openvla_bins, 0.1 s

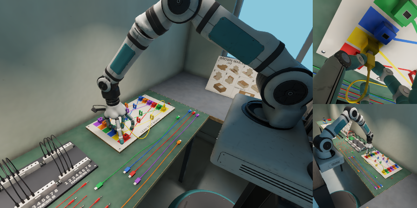R -184 122 797, 7 85 52, 81 -35 47, 40, tips 0 -8 145, 112 -36 129, 9 17 148, -34 46 147, -111 -36 129. Base. Camera 1367, 7 -84 -54

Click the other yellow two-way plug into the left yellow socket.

128 129 128 128 128 128 40 128 128 128 128 128 128 128 128 128 128 128 128 128 128 128 128 128 128
